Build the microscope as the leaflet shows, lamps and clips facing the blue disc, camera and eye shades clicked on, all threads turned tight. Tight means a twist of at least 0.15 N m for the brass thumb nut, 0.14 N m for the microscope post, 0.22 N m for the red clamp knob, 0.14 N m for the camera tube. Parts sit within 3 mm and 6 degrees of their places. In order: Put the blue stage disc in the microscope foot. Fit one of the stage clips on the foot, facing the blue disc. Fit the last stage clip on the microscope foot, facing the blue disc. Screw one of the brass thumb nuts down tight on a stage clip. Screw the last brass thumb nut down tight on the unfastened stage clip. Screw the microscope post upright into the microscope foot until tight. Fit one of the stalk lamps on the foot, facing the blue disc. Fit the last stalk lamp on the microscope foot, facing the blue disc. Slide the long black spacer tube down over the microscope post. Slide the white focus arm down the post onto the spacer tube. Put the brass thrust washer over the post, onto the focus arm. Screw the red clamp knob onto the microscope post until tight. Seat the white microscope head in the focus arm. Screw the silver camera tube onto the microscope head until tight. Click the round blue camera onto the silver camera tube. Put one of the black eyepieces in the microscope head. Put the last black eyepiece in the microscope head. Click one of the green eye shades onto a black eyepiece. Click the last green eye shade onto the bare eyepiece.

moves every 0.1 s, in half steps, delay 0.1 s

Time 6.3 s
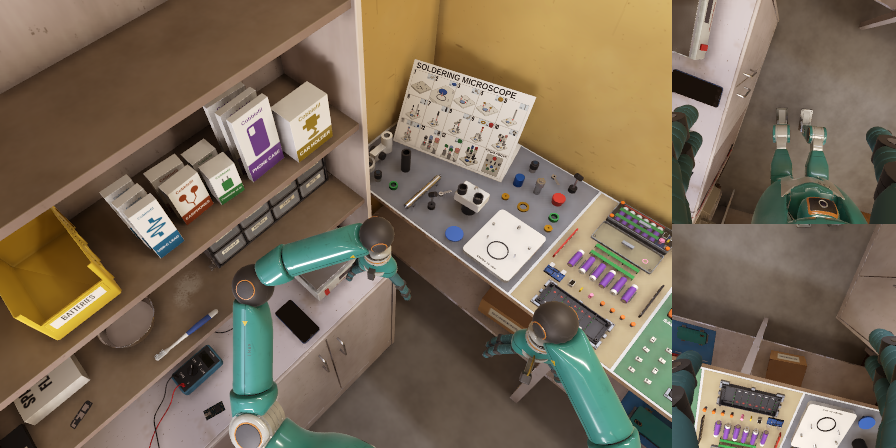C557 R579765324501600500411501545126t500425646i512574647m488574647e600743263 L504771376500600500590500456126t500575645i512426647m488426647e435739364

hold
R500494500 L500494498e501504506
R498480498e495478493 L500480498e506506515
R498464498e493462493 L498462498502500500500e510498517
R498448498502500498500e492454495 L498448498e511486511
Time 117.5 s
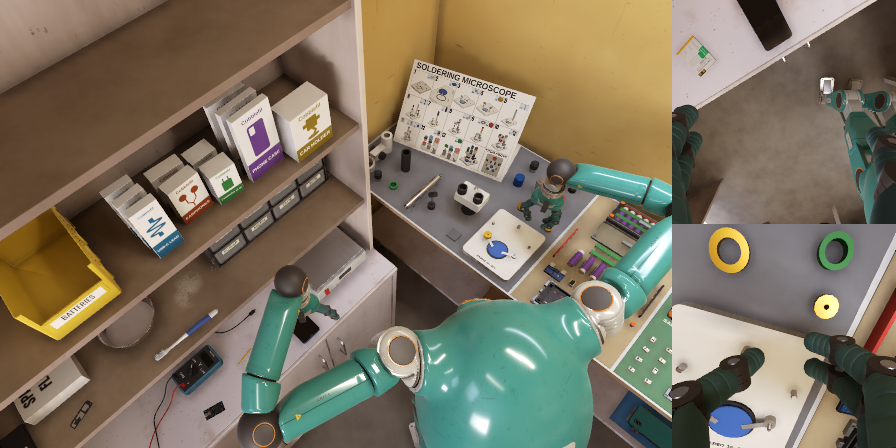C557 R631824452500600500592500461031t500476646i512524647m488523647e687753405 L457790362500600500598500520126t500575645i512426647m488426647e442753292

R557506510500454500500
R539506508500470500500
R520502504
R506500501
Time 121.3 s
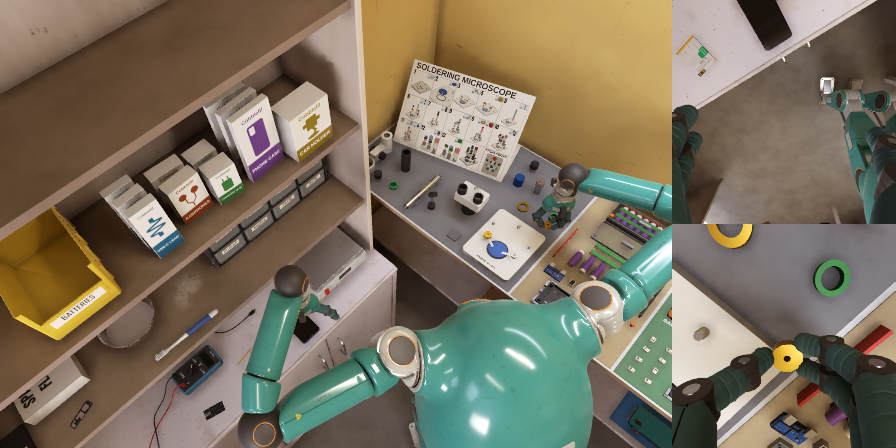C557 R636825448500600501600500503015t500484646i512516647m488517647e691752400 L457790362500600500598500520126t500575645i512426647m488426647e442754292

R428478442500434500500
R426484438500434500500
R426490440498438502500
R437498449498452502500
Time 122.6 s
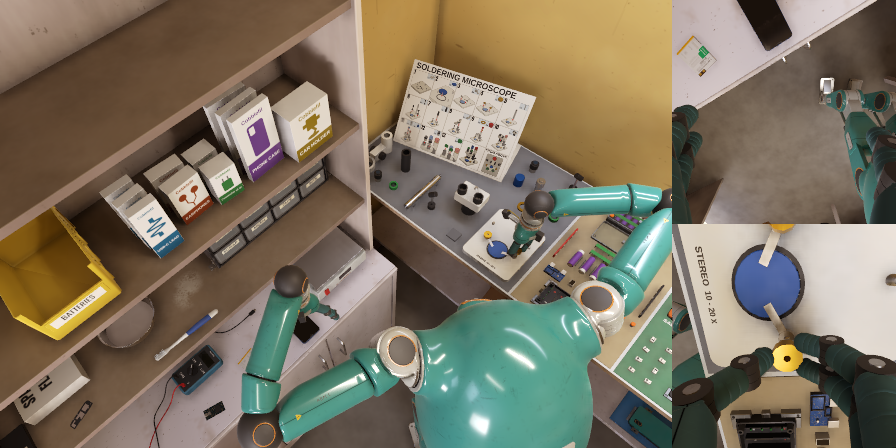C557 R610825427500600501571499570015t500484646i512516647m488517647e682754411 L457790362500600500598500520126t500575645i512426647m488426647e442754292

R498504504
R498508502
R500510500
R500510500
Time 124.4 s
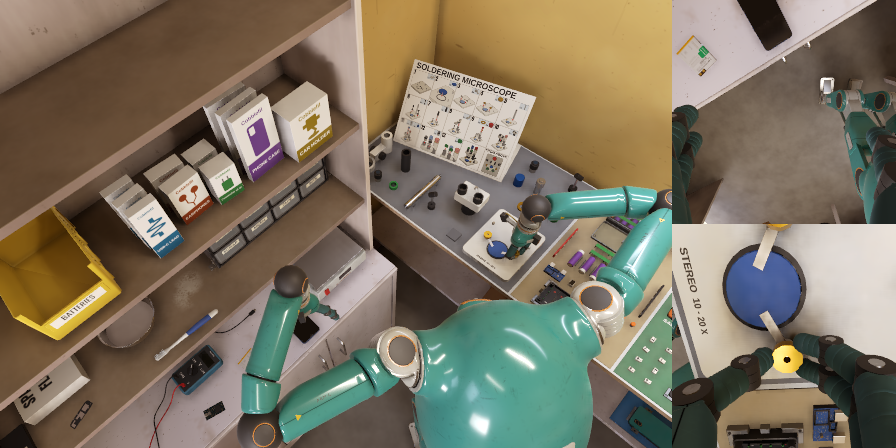C557 R609830427500600501573499569014t500485645i512515646m488516647e681757413 L457790362500600500598500520126t500575645i512426647m488426647e442754292

R500504500498532500500t500527485
R500504502500554500500e496494502
R500504502500582500500
R502504502498602500500
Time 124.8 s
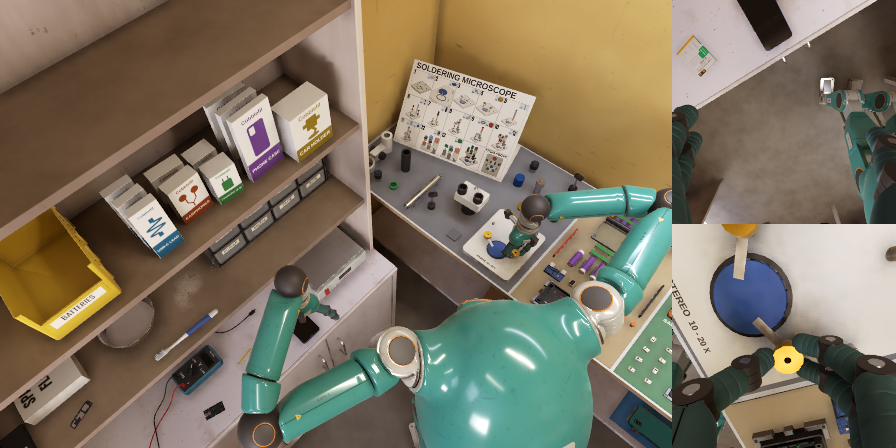C557 R609830428500600501590499543013t500485645i512515646m488516647e680757413 L457790362500600500598500520126t500575645i512426647m488426647e442754292

R502504502498608500500
R502504502498608500500
R502504502498608500500e498494500
R502504500498610498500
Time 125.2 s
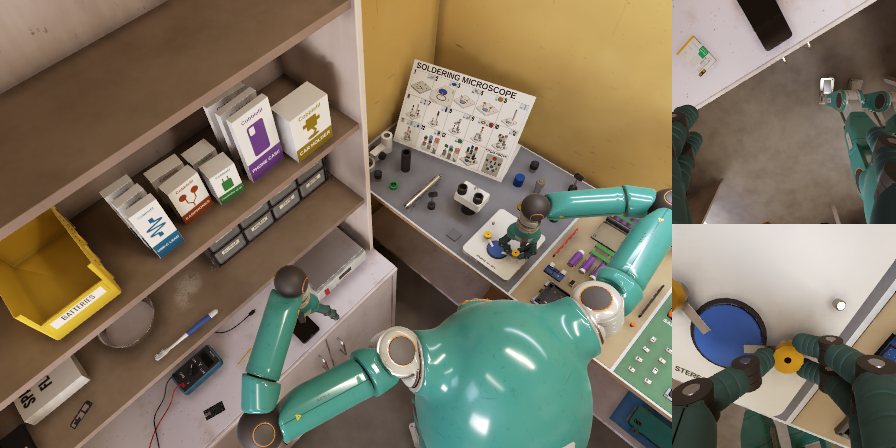C557 R609830428500600500594500466013t500485645i512515646m488516647e681757413 L457790362500600500598500520126t500575645i512426647m488426647e442753292

R502504500498608498500
R502504500498608500500
R502502500498610500500t500526486m500476489
R502502500498608500500e500496498
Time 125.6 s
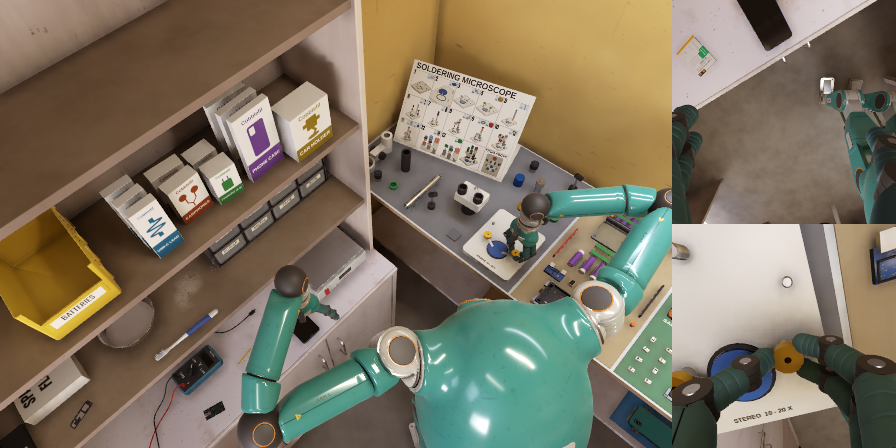C557 R610830428500600500541499409013t500485645i512515646m488516647e681756413 L457790362500600500598500520126t500575645i512426647m488426647e442753292

R502504498498608500500
R500502498498608498500
R500502498498608498500
R500504498498608500500
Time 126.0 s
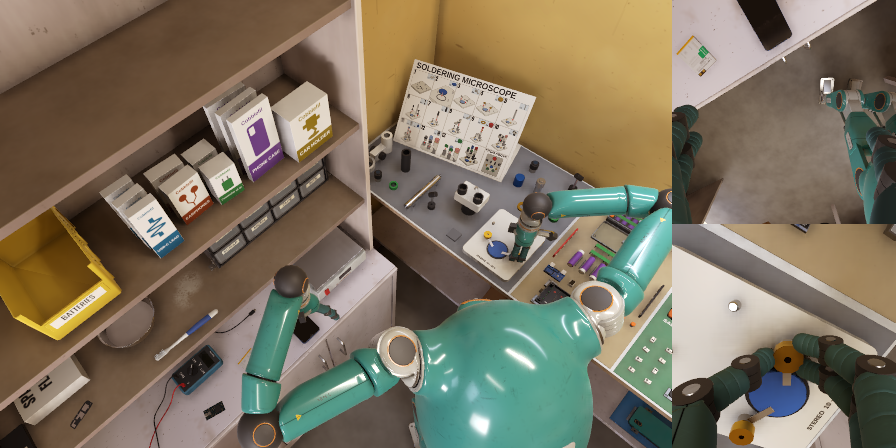C557 R611830428500600499463499407013t500485645i512515646m488516647e681756412 L457790362500600500598500520126t500575645i512426647m488426647e442754292

R500504498498608500500e502494496
R500502498498608498500
R498502498498610498500
R498504500498584500500
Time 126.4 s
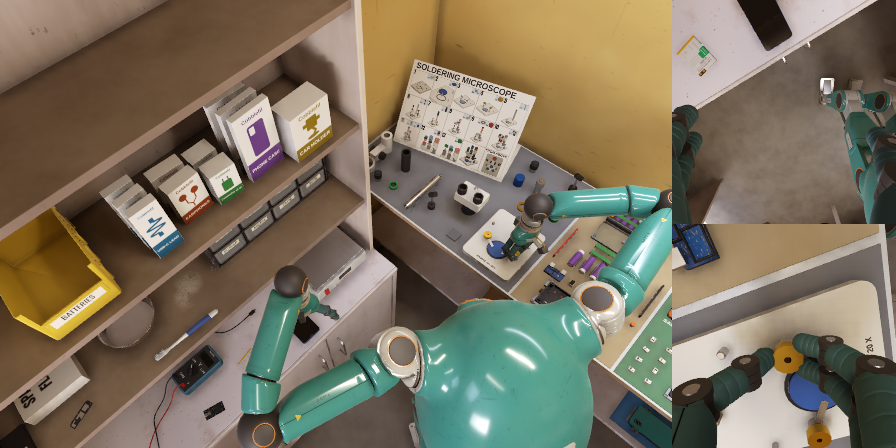C557 R611830428500600499408499462013t500485645i512515646m488516647e682755412 L457790362500600500598500520126t500575645i512426647m488426647e442753291

R498502500500542500500
hold
hold
R500500500
hold
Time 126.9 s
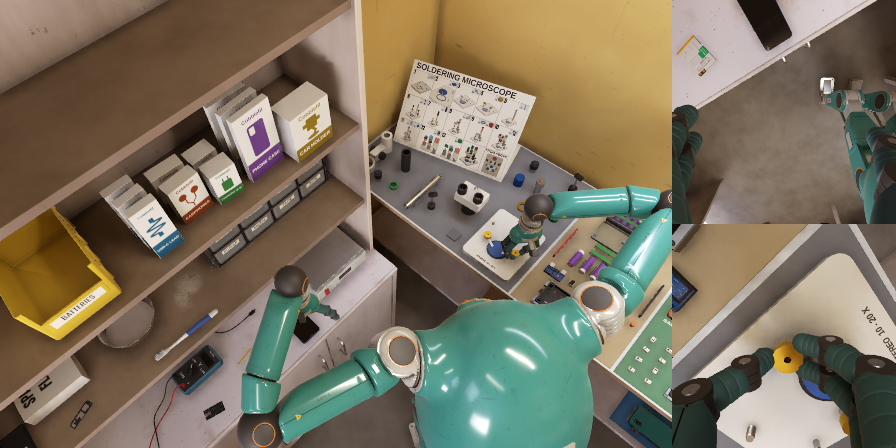C557 R611830427499600499401499489013t500485645i512515646m488516647e682756411 L457790362500600500598500520126t500575645i512426647m488426647e442753292

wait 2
R500502502500498500500t500523489i500483493m500479491
R500504502500496500500t500510496i500493498m500491497
R500504502500492500500t500499500i500501500m500501500
R500504502500486500500t500498500i500502500m500502500
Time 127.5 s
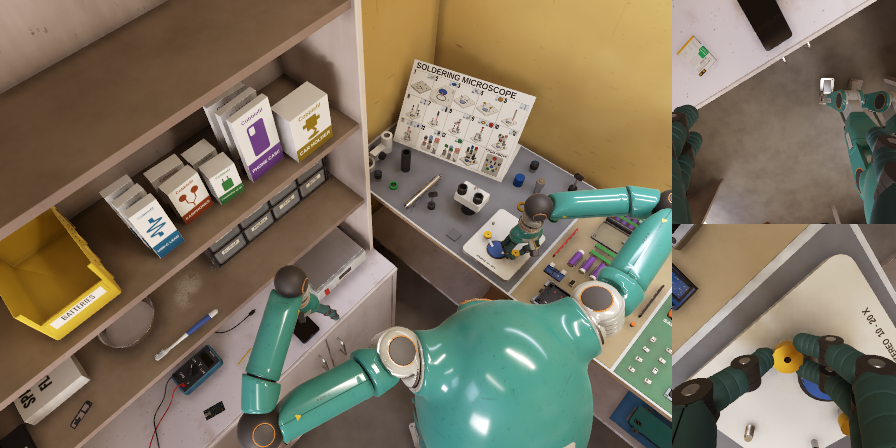C557 R611830427499600500401499487015t500484645i512515646m488517647e682756411 L457790362500600500598500520126t500575645i512426647m488426647e442753292

R500504502500476500500t500498500i500502500m500503500
R500502502500462500500t500497500i500503500m500504500
R500500502500432500500t500495500i500505500m500505500
R500500502502402502500t500495500i500505500m500503500
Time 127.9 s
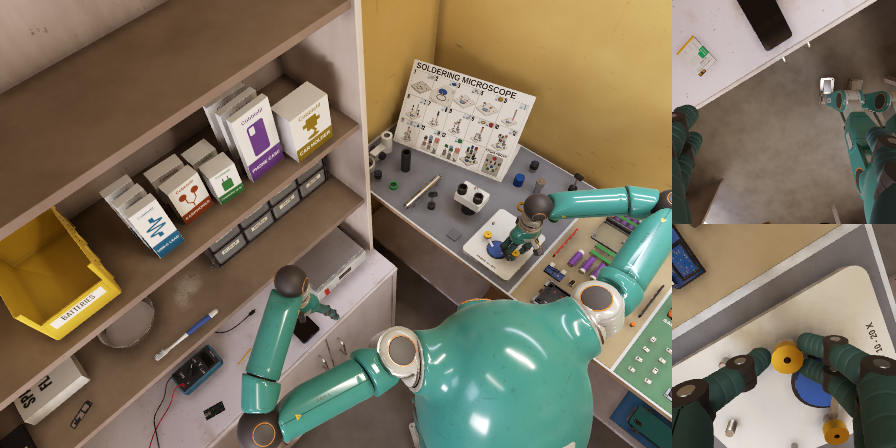C557 R611830428499600499407499464022t500481645i512519646m488520647e682756412 L457790362500600500598500520126t500575645i512426647m488426647e442753292

R498500502502388502500t500497500i500502500e498498502
R498500502502384500500
R498500500502384500500
R498500500502384502500
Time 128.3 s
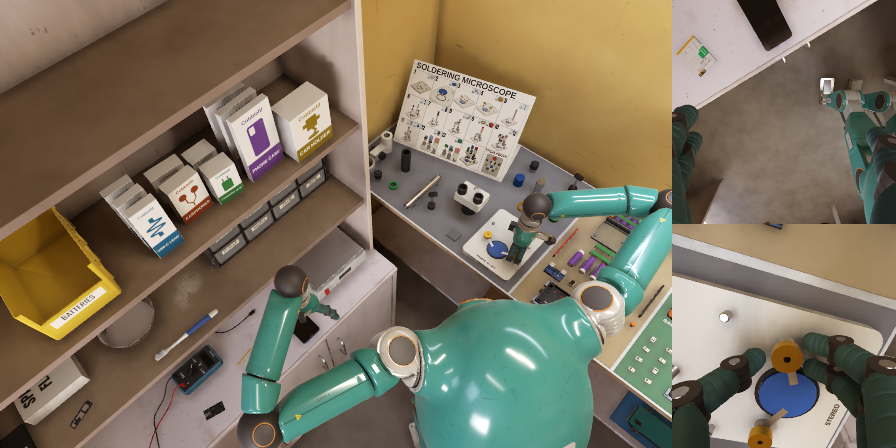C557 R610830428500600499464499407028t500477645i512522646m488522647e681756412 L457790362500600500598500520126t500575645i512426647m488426647e442753291

R498500500502382502500e498498502
R498500500502384502500
R498498498502384502500
R500498498502384502500
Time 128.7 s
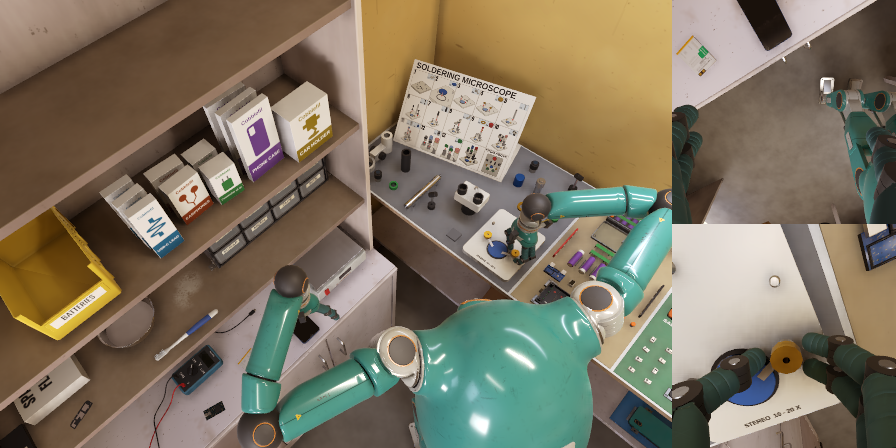C557 R610830428500600499548500412028t500477645i512522646m488522647e681757413 L457790362500600500598500520126t500575645i512426647m488426647e442754292

R500500498502386502500e498498500
R500500500502384502500
R500500500502384502500
R500502498502384500500e502500500
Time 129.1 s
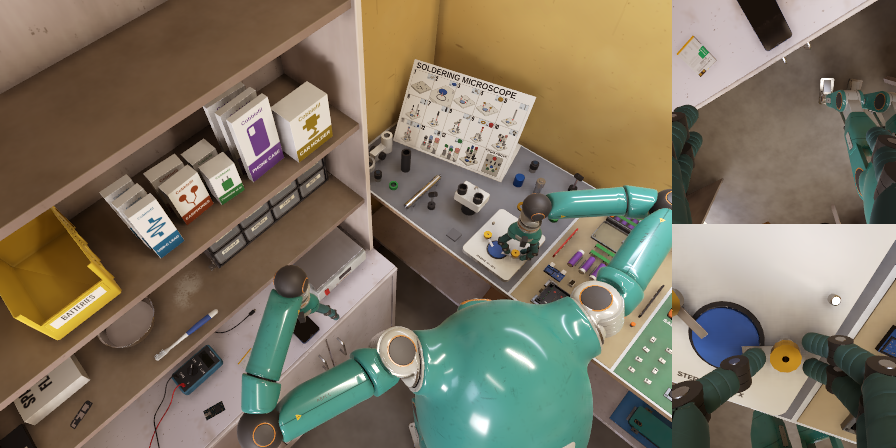C557 R610830428500600499598500480028t500477645i512522646m488522647e681757412 L457790362500600500598500520126t500575645i512426647m488426647e442753292

R500500498502386502500
R500500500502384502500
R500500500502382502500e498496500
R500500498502382502500
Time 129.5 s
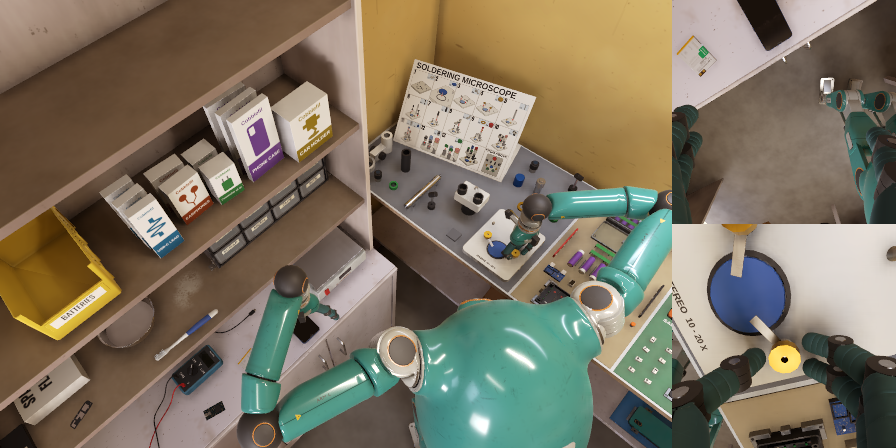C557 R610830428500600500579500561028t500477645i512522646m488522647e681757412 L457790362500600500598500520126t500575645i512426647m488426647e442753292

R500500498502384500500
R502500500502386500500
R502500500502384502500
R502500500502384502500e500498498
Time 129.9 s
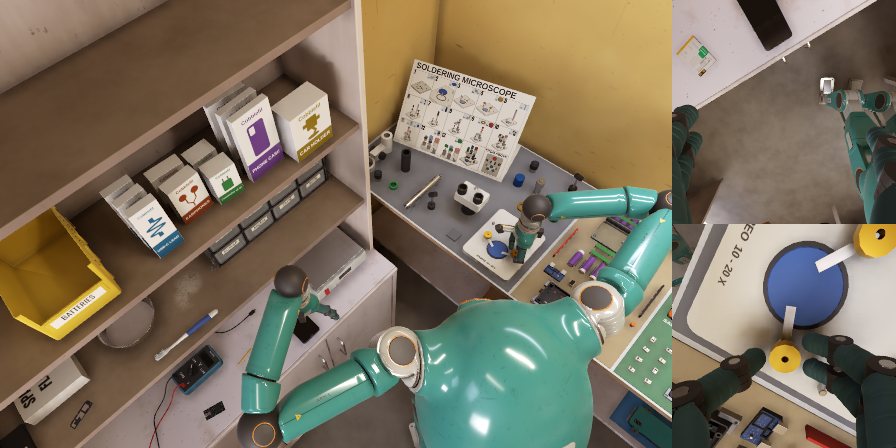C557 R610830428500600500505500600028t500477645i512522646m488522647e681757412 L457790362500600500598500520126t500575645i512426647m488426647e442753292

R500500500502384502500
R500500500502384500500
R502500500502384500500e498498500
R500500500500392500500
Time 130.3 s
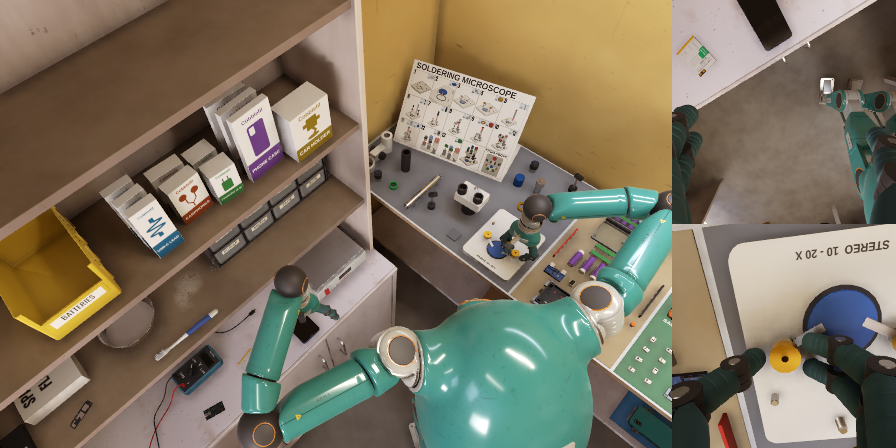C557 R610830427500600500427500568028t500477645i512522646m488522647e682758412 L457790362500600500598500520126t500575645i512426647m488426647e442754292

R500500502500432500500
R500502500
hold
R500500500500500502500
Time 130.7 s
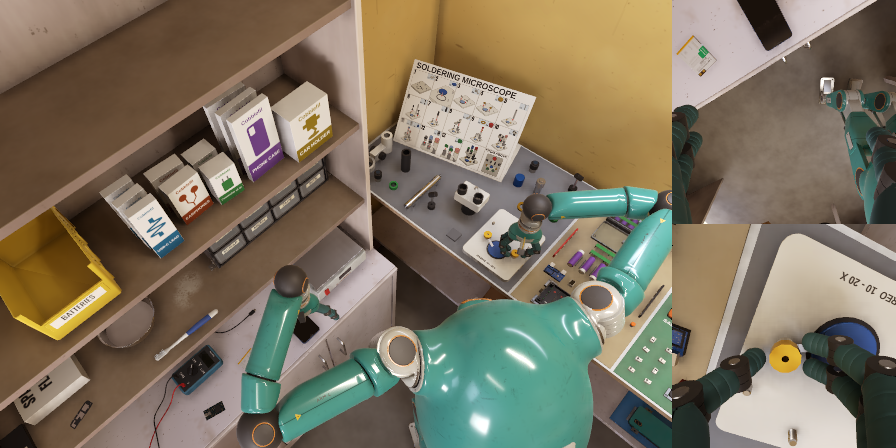C557 R610830428500600500406500534028t500477645i512522646m488522647e681757412 L457790362500600500598500520126t500575645i512426647m488426647e442753291

R500500500
R500500500500500500500
Rt500504500i500496500m500495500
R502500500500502498500t500505500
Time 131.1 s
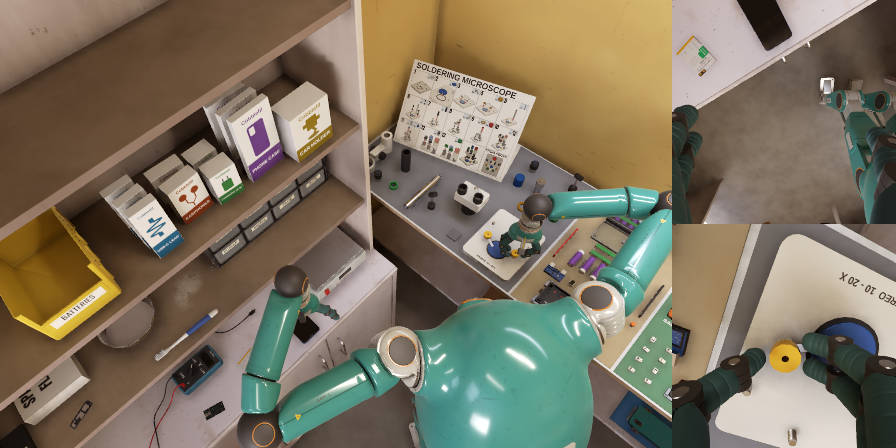C557 R610830428500600500406500533028t500477645i512522646m488522647e682757412 L457790362500600500598500520126t500575645i512426647m488426647e442753291

R502498500500504498500t500505500i500496500m500495500
R500498500500508500500t500505500i500496500m500495500
R500500500500514500500t500505500i500496500m500495500
R500500498500524500500t500499500i500498500m500494500
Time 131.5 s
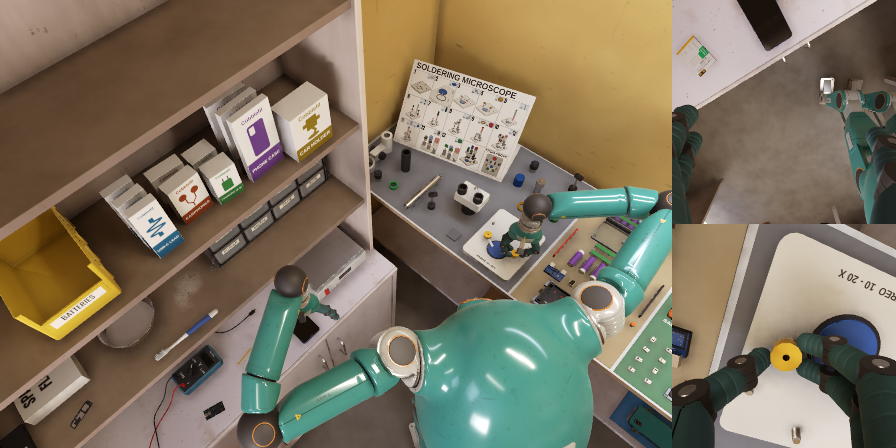C557 R611830428500600500407500538018t500482646i512518647m488517647e682757412 L457790362500600500598500520126t500575645i512426647m488426647e442753291

R500500498500538500500t500506498i500496499m500495498
R500500500500570500500t500517492i500488495m500487494
R500500500500598498500t500525487i500482492m500481491e498496502
R500500500500612498500t500520490i500486494m500485493
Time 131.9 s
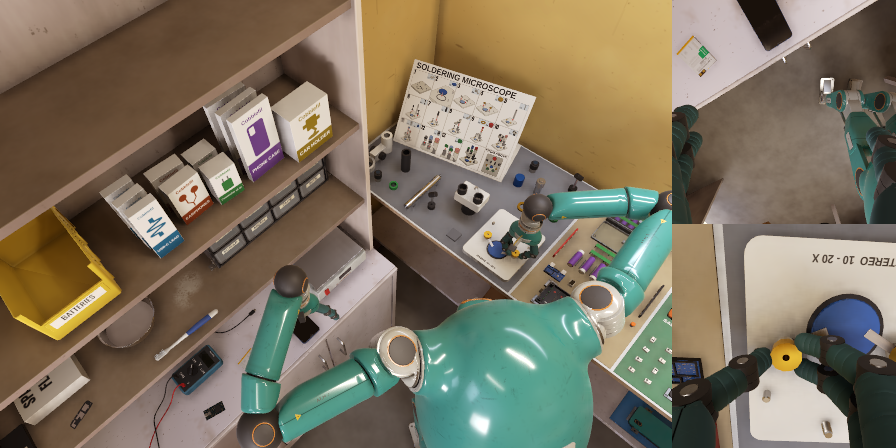C557 R611830428500600500430500572015t500484645i512516646m488515647e682758412 L457790362500600500598500520126t500575645i512426647m488426647e442753291

R498500500498616500500t500519491
R498498500498618500500i500486494e500494500
R498498502500616500500t500520491i500485494
R498498502500616498500
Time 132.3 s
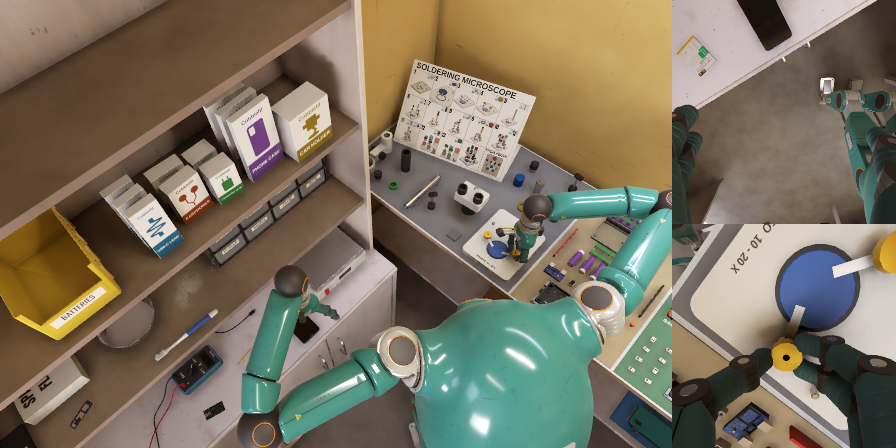C557 R610830427500600500509500600014t500484645i512516646m488514646e681757412 L457790362500600500598500520126t500575645i512426647m488426647e442753292

R500498502500618498500t500521490m500484494
R500500502498616500500t500524488i500483493m500482493
R500500504498616500500t500527486i500481492m500481491e500496500
R502498504500616498500m500480491
